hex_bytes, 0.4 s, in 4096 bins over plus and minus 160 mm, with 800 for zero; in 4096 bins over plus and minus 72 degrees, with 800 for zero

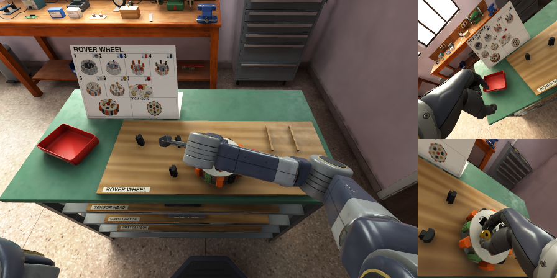R -1 540 342, 0 100 0, 26 0 97, 19, tips 16 29 124, 24 63 125, 6 64 125, -10 41 65, -21 39 59. L -497 335 250, 0 100 0, 0 0 -100, 25, tips 15 -19 125, 15 -75 126, 6 -44 75, -10 -40 66, -21 -39 59. Base. Head 0 52. Camera 637, 0 79 61, 100 0 0

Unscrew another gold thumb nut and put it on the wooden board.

7F37F68038067FF2A8F9880384A7E27F77D97EC7FA7E67F48018007DF7FC8007D88098037FB800800800BC8800800800800800800800800800800800800800800800800800800800800
